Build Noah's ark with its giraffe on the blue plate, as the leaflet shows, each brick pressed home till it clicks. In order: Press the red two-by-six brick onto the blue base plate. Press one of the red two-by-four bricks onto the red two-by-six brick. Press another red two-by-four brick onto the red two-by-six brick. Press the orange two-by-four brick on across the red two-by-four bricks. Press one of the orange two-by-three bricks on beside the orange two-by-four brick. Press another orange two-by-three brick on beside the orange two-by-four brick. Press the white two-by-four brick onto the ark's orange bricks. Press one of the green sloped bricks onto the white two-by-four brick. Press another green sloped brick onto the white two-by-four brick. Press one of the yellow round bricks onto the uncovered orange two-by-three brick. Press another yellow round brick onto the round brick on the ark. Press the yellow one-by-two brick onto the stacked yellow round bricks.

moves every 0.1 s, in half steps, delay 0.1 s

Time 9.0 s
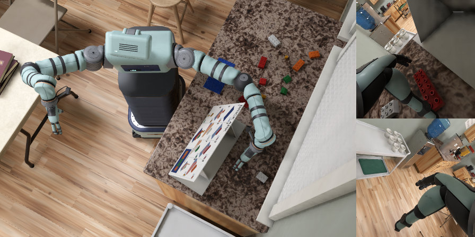C571 R354894384500600500499500400081t513490603i518589604m503590605e312896447 L557955355490599507560500580081t513524595i518397595m503396597e559919439

L498496502
hold
L498498502i500502502m500504502
L500510500t500498502i500505504m500506504e495500497
L500522500i500505504
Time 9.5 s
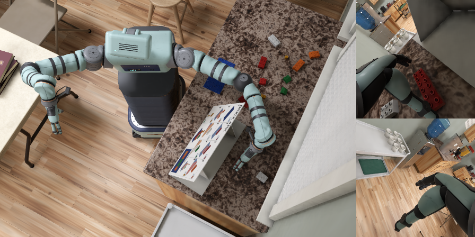C571 R354894384500600500499500400081t513490603i518589604m503590605e312896447 L557955355490599507560500580081t513524595i518397596m503397597e558919439

L498526502t500498502i500507504m500505503
L499526504t500498502i500507504m500506503
L498516502t500497502i500507504m500505503
L498506502t500496502i500506503m500505503
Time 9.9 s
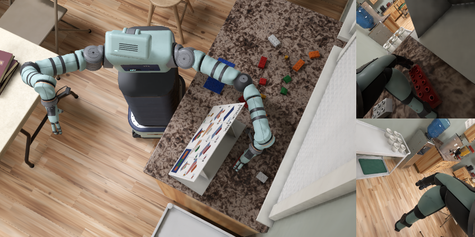C571 R354894384500600500499500400081t513490603i518589604m503590605e312896448 L557960355490599507560500580081t513522597i518404600m503403601e559921439

Lt500495502i500506503m500505502
Lt500496502i500505502m500505502
Lt500501500i500499500m500505501
L498498502m500504500
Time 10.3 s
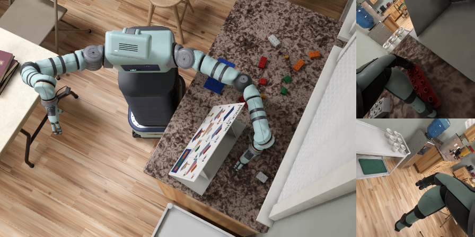C571 R354894384500600500499500400081t513490603i518589604m503590605e312896448 L557962355490599507560500580081t513517600i518410604m503410605e559921439

Lt500496501i500503501m500501500
Lt500486504i500509503m500503501
Lt500479505i500513503m500505501
L498496502t500480505i500515504m500508501
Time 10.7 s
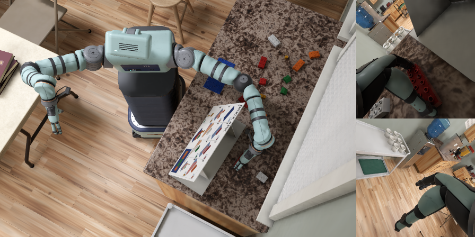C571 R354894384500600500499500400081t513490603i518589604m503590605e312896448 L557962355490599507560500580081t513515601i518410604m503411605e559921439

L498488502m500510501
L501476504i499516504
L503462510m500509501
L507452519
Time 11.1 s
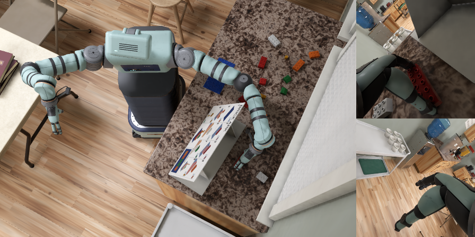C571 R354894384500600500499500400081t513490603i518589604m503590605e312896448 L557960355490599507560500580081t513515601i518410604m503411605e559921439

L511452531
L516458536
L512470528
L509480519
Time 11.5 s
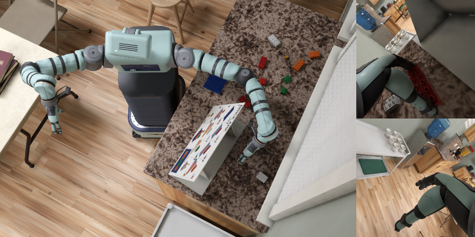C571 R354894384500600500499500400081t513490603i518589604m503590605e312896448 L560950361490599507560500580081t513515601i518410604m503411605e561916444

L503490510t499482504
hold
hold
hold
hold
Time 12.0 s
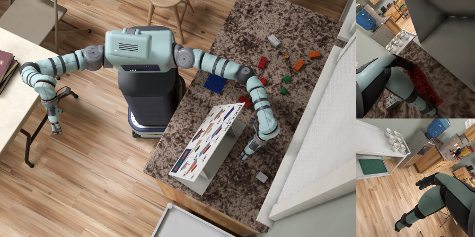C571 R354894384500600500499500400081t513490603i518589604m503590605e312896447 L561949362490599507560500580081t513515601i518411604m503412605e561915446

hold
L499494504
L497494505
L497494505
Lt498482504
hold
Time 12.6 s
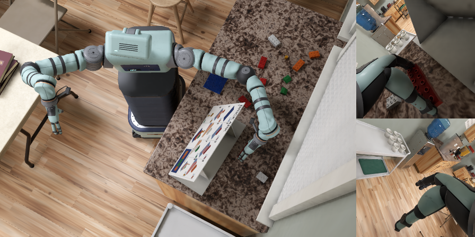C571 R354894384500600500499500400081t513490603i518589604m503590605e312896448 L561948363490599507560500580081t513515601i518410604m503412605e562915446

hold
B499501502
B495503510
B490506522
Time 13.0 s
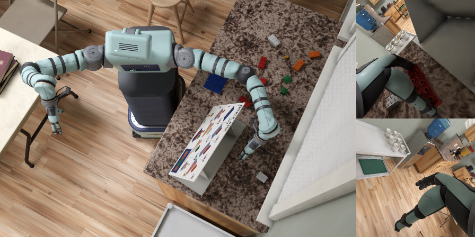C571 R355894384500600500499500400081t513490603i518589604m503590605e312896447 L561948363490599507559500580081t512515601i518411604m503412605e562915447

B485510534
B480513545
Lt500483503 B475515555
B471517563
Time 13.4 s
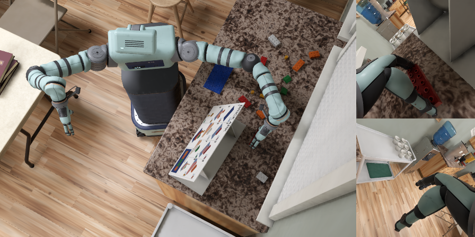C571 R370894383500600500509500400081t513490603i518589604m503590605e322896442 L578948383490599506551500586081t512515601i518411604m503411605e571914467

B468518568
Lt499485502i500517504m501511501 B467519572
B466520575
B466520574
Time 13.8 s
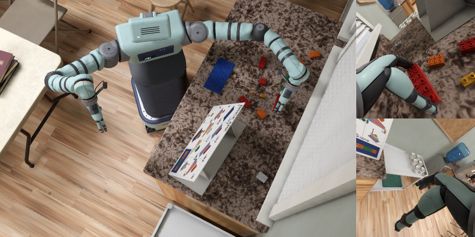C571 R405894387500600500529500404081t513490603i518589604m503590605e345896434 L608948429488599504532500595081t513513602i518408603m503410605e583914510

Lt498487502i499519505m500513502 B467519572
B469518567
B472516561
B476514553
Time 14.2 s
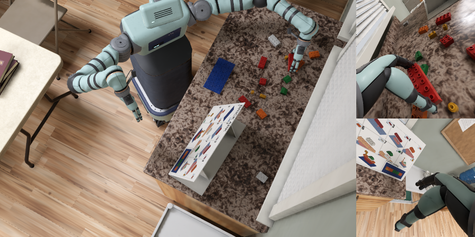C571 R436894397500600500547500412081t513490603i518589604m503590605e370896431 L626949478488599501513500599081t513513602i518408603m504409605e585915557

B481512543
B486509532
B491506520
hold
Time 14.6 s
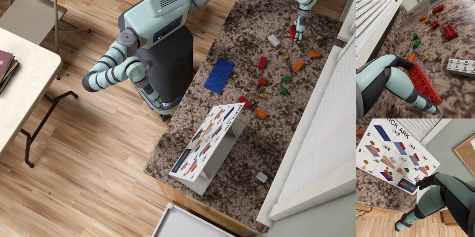C571 R459893409500600500561500421081t513490603i518589604m503590605e386896431 L633948521488599499497501600081t513514602i518409604m504410606e582915586

hold
Lt497487502m500511501
hold
hold
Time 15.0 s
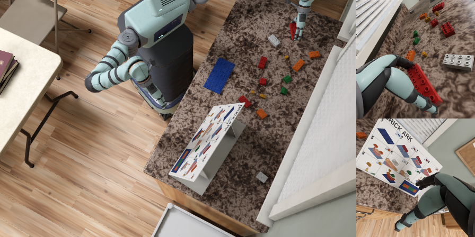C571 R460894409500600500562501422081t513490603i518589604m503590605e387896432 L634948523488599499495500600081t513514602i518409604m504411606e581915589

hold
hold
hold
hold
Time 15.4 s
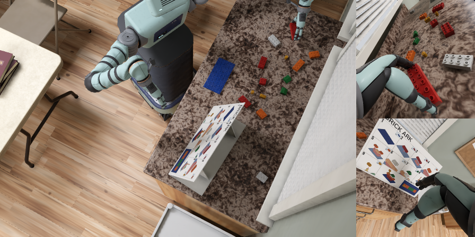C571 R460894410500600500562500422081t513490603i518589604m503590605e387896432 L634948524488599499495500600081t513514602i518409604m504411606e581915589

L477496488500504500500
L453494477500508500500
L430492465500512500500
L411492454502514501500
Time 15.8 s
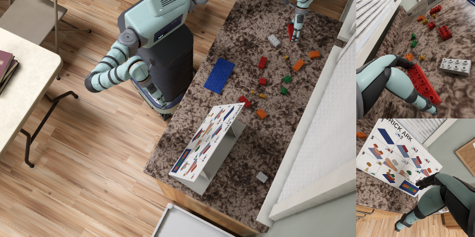C571 R460894410500600500562500422081t513490603i518589604m503590605e387896432 L629948521488599500498500600081t513514602i518409604m504411606e581914591

L402494449501514503500
L402494446499514502500
L402496446499514502500t498488502i499519504
L399498447499514502500
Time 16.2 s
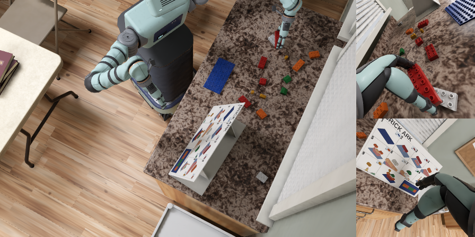C571 R460894410500600500562500422081t513490603i518589604m503590605e387896432 L609948510488599502509499600081t513514602i518409604m504411606e580912593

L399498447501516503500
L402498446501516503500e513508466
L402500446499514502500e513506459
L402502446499514502500
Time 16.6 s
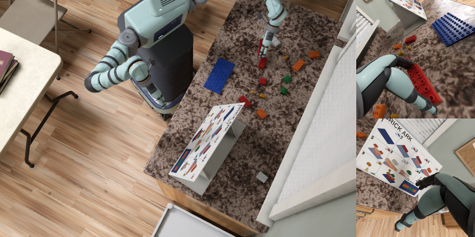C571 R460894410500600500562500422081t513490603i518589604m503590605e387895432 L587948498487599504520498598081t513514602i518410604m504411606e581913589

L402504446499514502500
L402504446501514503500
L402504449501516503500
L402506449500516500500
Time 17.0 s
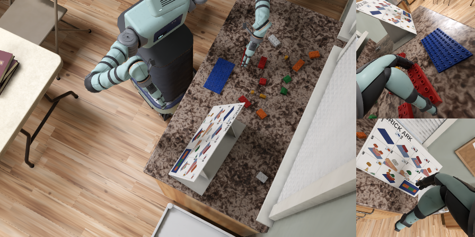C571 R460894409500600500562500422081t513490603i518589604m503590605e387896432 L565950486487599506531498595081t513514602i518410604m504411606e584916577

L402510449500514500500
L404512450499514502500
L414518456499512502500
L431522464499512502500
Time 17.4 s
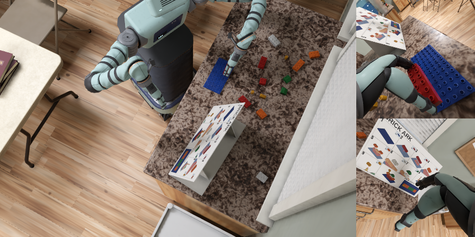C571 R460894409500600500562500422081t513490603i518589604m503590605e387896432 L544952474488599509542497591081t513514602i518410604m504411606e584919559

L458524480
L482524494
L497514501500500500500
L501502503
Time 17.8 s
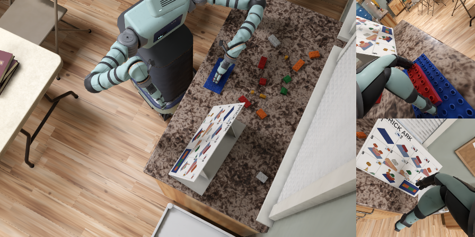C571 R460894409500600500562500422081t513490603i518589604m503590605e387896432 L533958469487599509546498589081t513514602i518410604m504411606e583923550

hold
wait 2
Lt499488502i499519504m501512501
L502498504
hold
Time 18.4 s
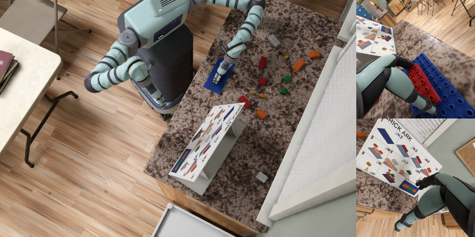C571 R460894409500600500562500422081t513490603i518589604m503590605e387896432 L533959468487599510546497589081t513514602i518410604m504411606e583924550

hold
hold
L500496504498502496500
L500498504495502492500
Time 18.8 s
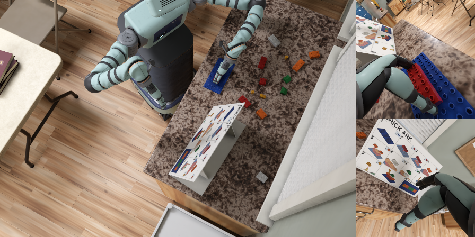C571 R460894409500600500562500422081t513490603i518589604m503590605e387896432 L534959469488599509547497588081t514514602i518410604m504411606e583924550

L500500504
L500502504
L501504503
L499506502
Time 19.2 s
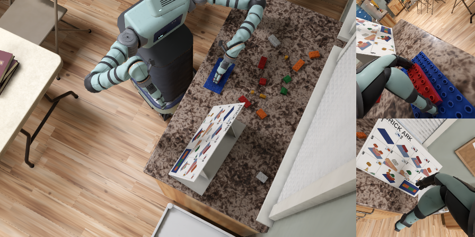C571 R460894409500600500562500422081t513490603i518589604m503590605e387896432 L534960469491599508547498588081t514514602i518410604m504411606e583924551

hold
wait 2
L501508503t497477503i499527504m500515501
L501512503t497470503i499532504m500518501
L499514502t497469503i499533504
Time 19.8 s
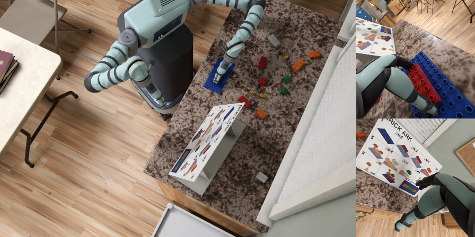C571 R460894409500600500562500422081t513490603i518589604m503590605e387896432 L534960469491599507547498588081t514514602i518410604m504411605e583924551

L501518503
L501522503t501462503i499527504m500515501
L501526503
L502528501
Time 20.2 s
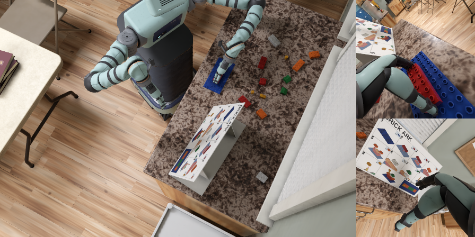C571 R460894410500600500562500422081t513490603i518589604m503590605e387896432 L534960469491599507547498588081t514515602i518411604m504412606e583925551

L502530501
hold
hold
L502514501t499481505i499513504m500508501
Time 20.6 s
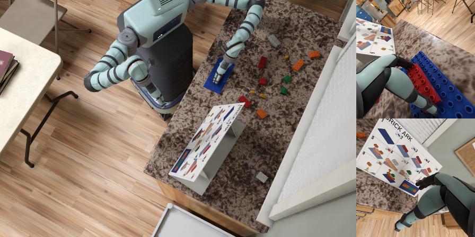C571 R460894410500600500562500422081t513490603i518589604m503590605e388896432 L534961469491599506547499588081t514515602i518411604m504412605e583925551

L501500503t499500500i500501500m500500501
L501496503t500501500i500499500m500499500
Lt500500499i500499499m500498499
Lt500500499i500497498m500497498
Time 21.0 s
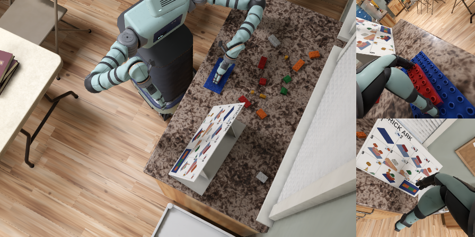C571 R460894409500600501562501422081t513490603i518589604m503590605e388896432 L534960469491599508547498588081t514518600i519410604m504411606e583924550

L500492504t500502499i500496498m500497499
L498480503498500499500t500506497i499489493m500491495
L499468502498500496500t499505496i499486491m500491494
L496468502493500489500t499502498i500490494
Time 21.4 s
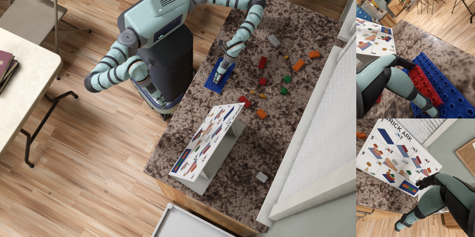C571 R460894409500600500562500422081t513490603i518589604m503590605e387896432 L534958469491599507547498588081t514521599i518408603m504407603e583923551

L492474505487498483500t498500499i500495496
L494486506490498489500t499499500m499498500
L498494503t500499500
hold
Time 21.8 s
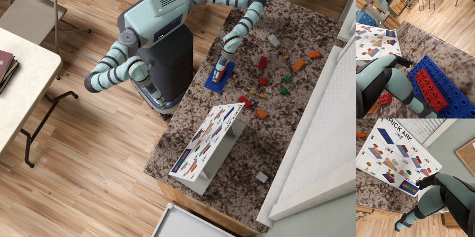C571 R460894409500600500562500422081t513490603i518589604m503590605e387896432 L533953469500600500546500589081t512522597i518400599m504400598e583919551

hold
hold
hold
hold
L498500503
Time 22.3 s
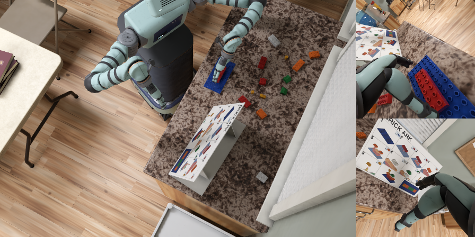C571 R460894409500600500562500422081t513490603i518589604m503590605e387896432 L533953469500600500546500589081t513521597i517401599m503399599e583919551

hold
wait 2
Li500498498
Lt500498502i500501500m500502501
Lt501494504i500505503m500506503
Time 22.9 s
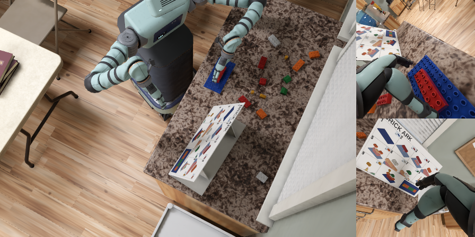C571 R460894409500600500562500422081t513490603i518589604m503590605e387896432 L533954469500600500546500589081t513521597i517401600m503399599e583920551

Lt500491505i500508504m500509505
Lt501491504i501507503m500509505
Lt500494503
Li500502501
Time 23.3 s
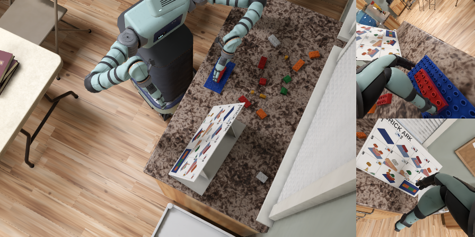C571 R460894409500600500562500422081t513490603i518589604m503590605e387896432 L533954469500600500546500589081t513513602i518410604m503408604e583920551

hold
hold
L501498503499502497500t499494501i500509501m500506500
Lt499489501i500512501m500512500
L501498503t500485501i500512500m500512500
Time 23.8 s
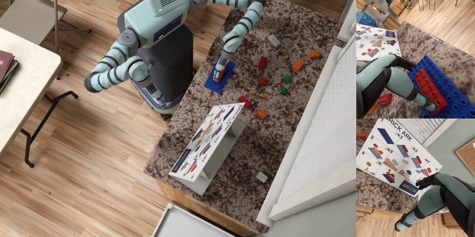C571 R460894409500600500562500422081t513490603i518589604m503590605e387896432 L533954469500600500547500588081t513509604i518413605m503411605e583920551

L502498504t500488500i500511500m500512500
Lt500490500i500505500m500511500
L501498503t500495500i500505500m500505500
L503498502t500499500i500501500m500499500
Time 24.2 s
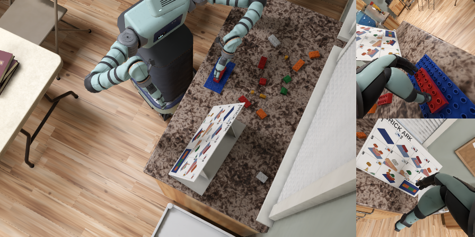C571 R460894409500600500562500422081t513490603i518589604m503590605e387896432 L534954470501600500547500588053t513493605i518428605m503427605e583920552

Lt500494500i500505500m500501500
L501498503t500499500i500502500m500503500
L501500503t500495500i500504500m500503500
Lt500501500i500499500
